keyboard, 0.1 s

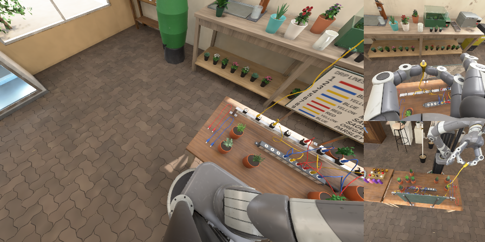R 592 110 420, 63 53 57, 69 -5 -72, 6, tips 0 -17 159, 30 95 176, 0 12 161, -30 95 176. Base. Head 35 61. Camera 858, 0 87 49, 100 0 0

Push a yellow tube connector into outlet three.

> a11 s21 e3 x6 thumb 0 1 -1 middle 0 -3 -2
